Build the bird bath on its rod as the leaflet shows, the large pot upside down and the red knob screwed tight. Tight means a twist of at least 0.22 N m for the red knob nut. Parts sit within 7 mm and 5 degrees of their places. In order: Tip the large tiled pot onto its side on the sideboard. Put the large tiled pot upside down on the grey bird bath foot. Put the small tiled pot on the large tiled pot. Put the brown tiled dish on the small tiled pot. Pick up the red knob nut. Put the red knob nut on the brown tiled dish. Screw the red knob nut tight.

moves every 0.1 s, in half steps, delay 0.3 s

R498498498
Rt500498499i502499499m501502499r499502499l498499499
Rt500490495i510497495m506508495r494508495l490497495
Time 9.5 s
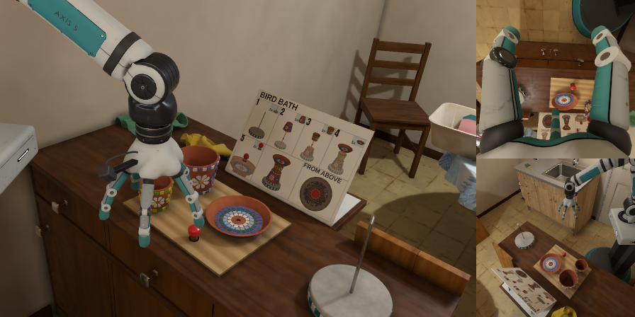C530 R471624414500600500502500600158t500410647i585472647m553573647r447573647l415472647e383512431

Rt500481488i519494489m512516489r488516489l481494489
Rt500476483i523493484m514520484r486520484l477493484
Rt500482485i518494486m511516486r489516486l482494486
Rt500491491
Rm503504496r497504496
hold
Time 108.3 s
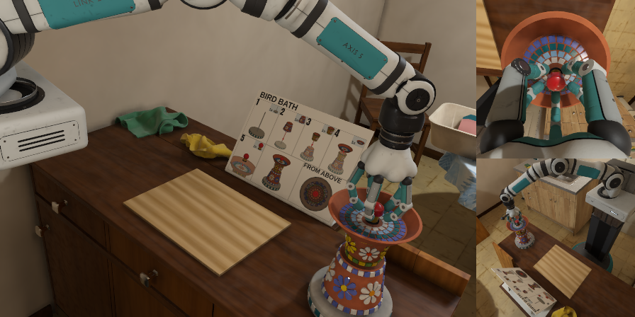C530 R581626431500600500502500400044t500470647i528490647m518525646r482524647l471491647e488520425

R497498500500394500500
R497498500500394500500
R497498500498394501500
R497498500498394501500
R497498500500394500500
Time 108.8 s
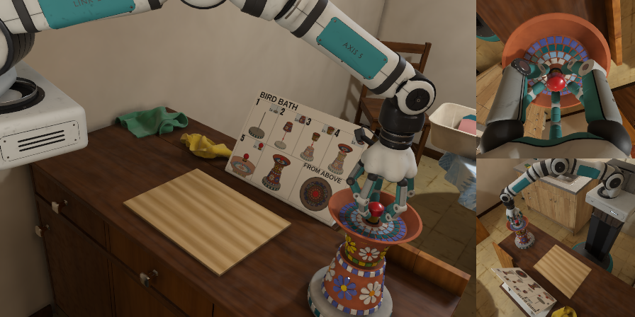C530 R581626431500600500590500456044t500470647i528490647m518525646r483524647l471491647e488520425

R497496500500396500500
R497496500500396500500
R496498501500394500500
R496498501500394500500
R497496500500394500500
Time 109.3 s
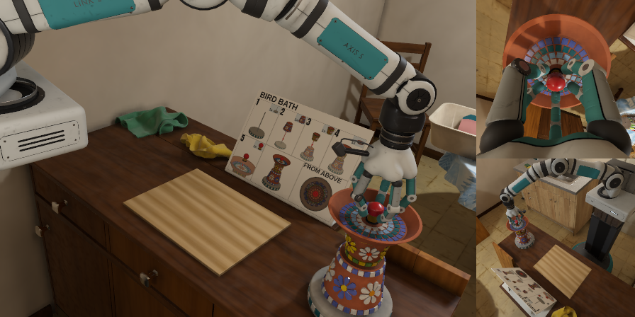C530 R581626431500600500591500542044t500470647i528490647m518525646r483524647l472491647e488521425

R497496500500394500500
R497498500500394500500
R497498500500396500500
R497498500500396500500
R497498500500394500500
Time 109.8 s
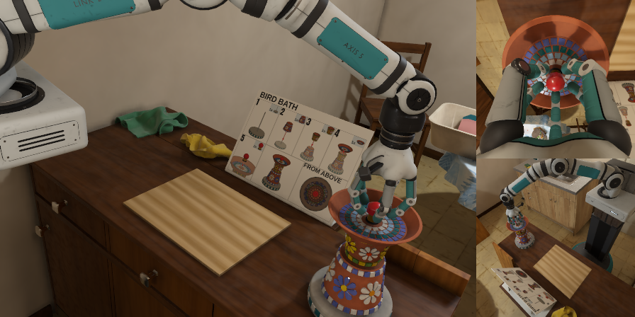C530 R581626431500600500503500600044t500470647i528490647m518525646r483524647l472491647e488521425

R497498500500394500500
R497496500500394500500
R497496500500394500500
R496496501502422499500
R496498501502466499500
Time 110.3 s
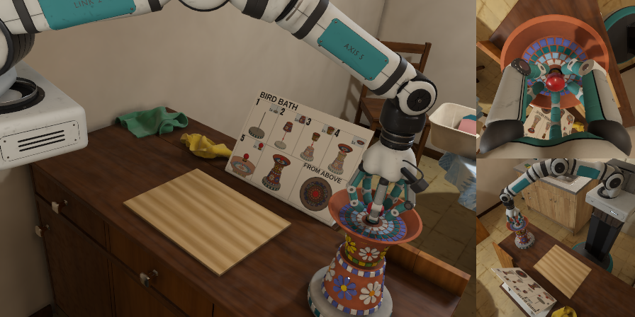C530 R581626431500600500424500565044t500470647i528490647m518525646r483524647l472491647e488521425

hold
R496498498500500500500
hold
Rt500501500i499501500
Rt500504500i496502500m498497500r502497500l504501500
R498498501t500505500i495502500r503496500l505501500
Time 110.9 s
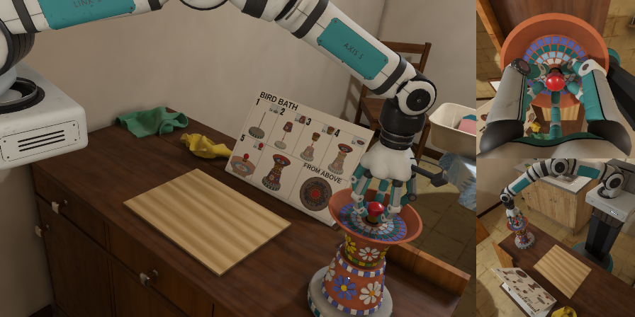C530 R581626431500600500401500516044t500470647i528490647m518525646r483524647l472491647e488521425

Rt500505500i495502500m498496500r503496500l505501500
Rt500505500i494502500m497496500r503496500l505502500
R497496500t500505500i494502500r503496500l505502500
Rt500503500i499500499m497496500r503496500l505502500
Rt500500499m497496500r500499499l501500499
R497498500500502500500t500503499i496501499m499499500r502498499l503501499
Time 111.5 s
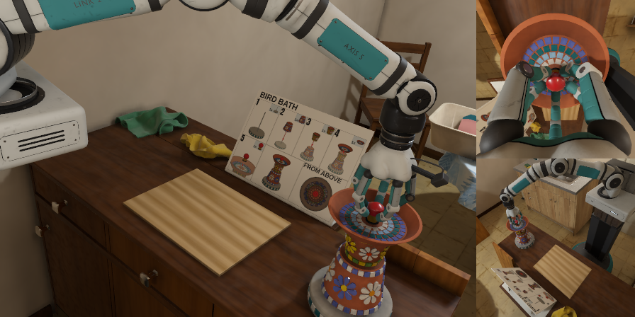C530 R581626431500600500401500516034t500476647i523493647m515521646r486520647l477492647e488521425

R497498500499528498500t500515493i479507490m490486491r511484490l518506490
R497496500499570498500t500525486i466511478m482475479r520473479l532511478
R497496500500598500500t500523487i469510479m482476481r518474480l530509480
R497496500500604500500t500523486i468511478m482476480r519473479l531509479
R497496500500606500500t500527483i464512472m479472475r521469473l536510473
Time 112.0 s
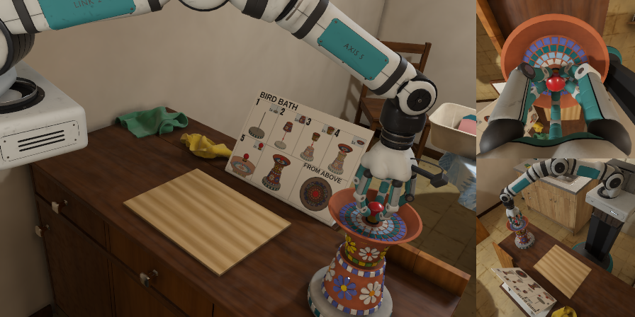C530 R581626431500600500403500524029t500478647i521493647m514518647r487518647l479494647e488521425

R496496501500606500500t500529480i461513468m477469470r523467469l538511469
R496496501500606500500
R496496501500606500500
R497496500500606500500
R497496500500606500500
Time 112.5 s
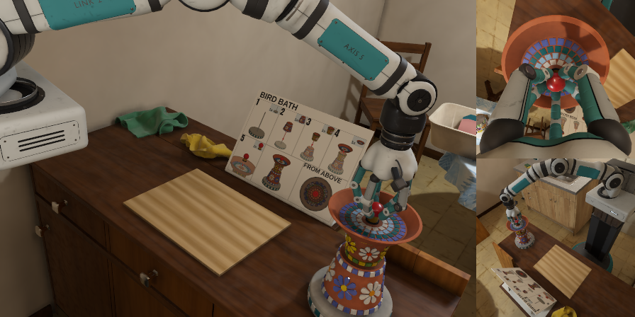C530 R581626431500600500464500593026t500479646i520494647m513518646r488518646l480494646e488521425

R497496500499604498500
R497496500499604498500
R498496501500606500500
R498496501502606499500
R497496500500606497500
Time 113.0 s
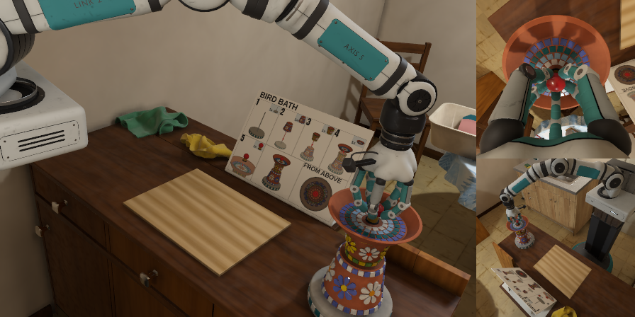C530 R581626431500600500558500581026t500480646i520494647m513518646r488518646l480494646e488521425

R497496500500606500500
R497496500500606500500
R497496500500606500500
R497496500499606498500
R499496498499606498500
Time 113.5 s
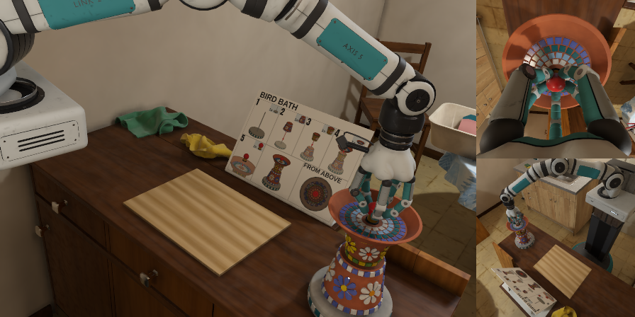C530 R581627431500600500600500496026t500480646i520494647m513518646r488518646l480494646e488521425

R499496498500606500500
R499496498502606499500
R499496498499604498500
R497496500499604498500
R497496500500606500500
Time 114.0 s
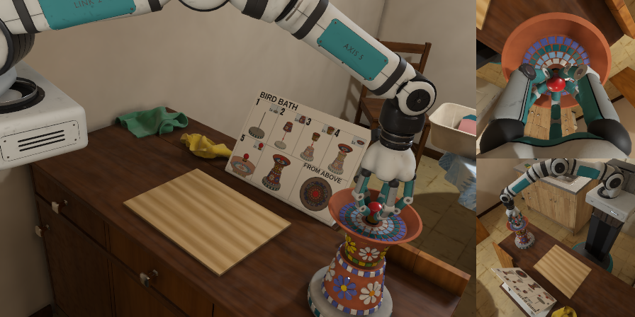C530 R581627431500600500551500414026t500480646i520494647m513518646r488518646l480494646e488521425

R496496498500606500500
R496496498500606500500
R496496498499606498500
R496496498499606498500r522466469l538510470
R496496498500592500500
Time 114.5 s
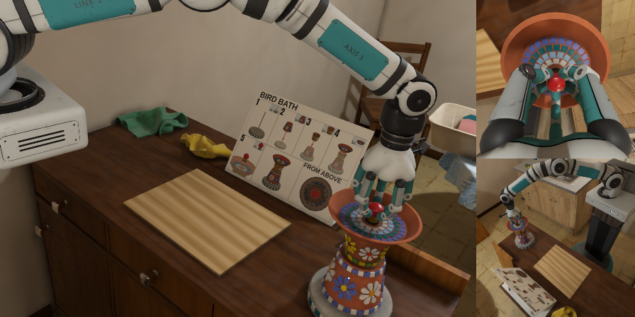C530 R581627431500600500456500410026t500480646i520494647m513518646r488518646l480494646e488521425

R496496498500552500500
R497496500500516500500
R497496500500502500500
hold
Rt500519489i473509482m484478483r516476482l527508482
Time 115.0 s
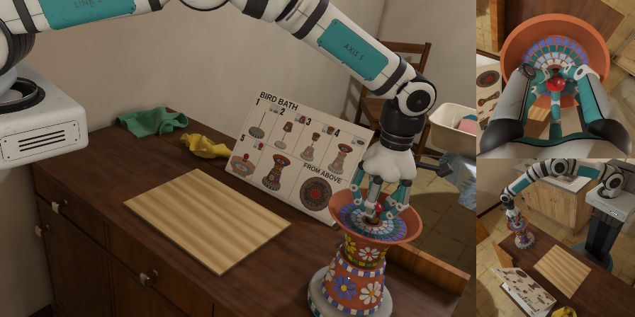C530 R581627431500600500405500470026t500480646i520494647m512518646r487517646l480494646e488521425

Rt500505498i493502497m496494497r504494497l507502497
Rt500499500i500500501m501500500r500500501l500500501
Ri501500500r500501500l500500499
Rt500500499m500500499r500500499l500500499
Rt500500499i500500499m500500499r500500499l500500499
R497498500500486500500t500497499i503499499m502503499r498502499l498499499
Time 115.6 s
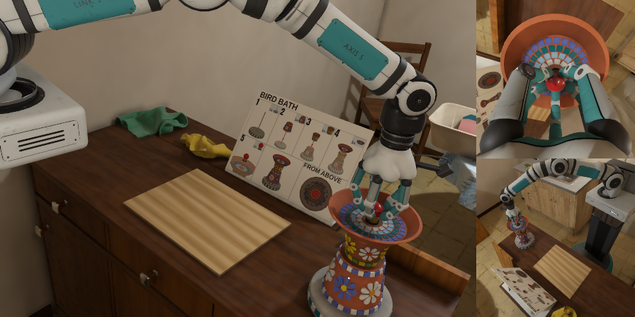C530 R581626431500600500404500472029t500478647i521494647m513519646r486519647l478493647e488521425

R496496501500446500500t500493499i508497499m505506500r496505499l493498499
R496496501500410500500t500493500r496506499
R497496500500396500500i504498500m503503501r498504500l496498500
R497498500500396500500t500499501m500500501r500501501l499499501
R497498500500396500500
R497498500500394500500
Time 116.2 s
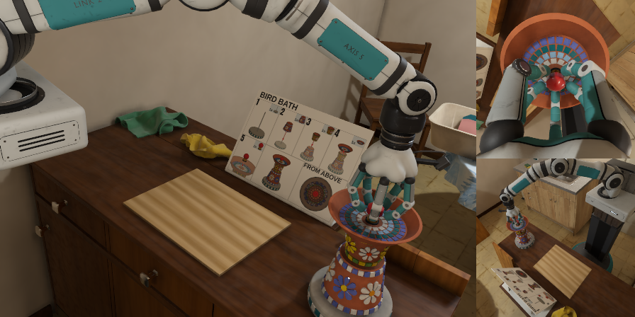C530 R581626431500600500420500439042t500471646i528491646m517524646r483523646l473491646e488521425

R497498500500394500500
R497496500500394500500
R497496500500396500500
R497498500500396500500
R496498498500394500500
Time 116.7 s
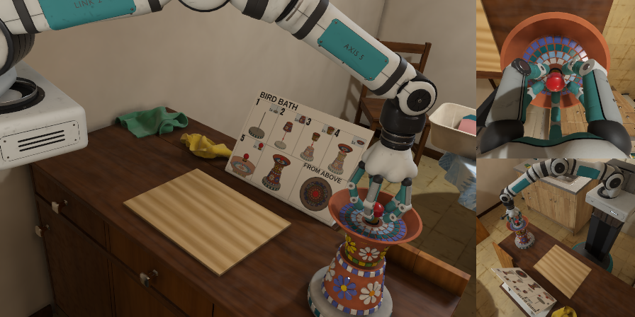C530 R581627431500600500507500400044t500470647i529491646m517524647r482524647l471490647e488521425

R494498500500394500500
R497496500500394500500
R497498500500396500500
R497498500500396500500
R496498501500394500500
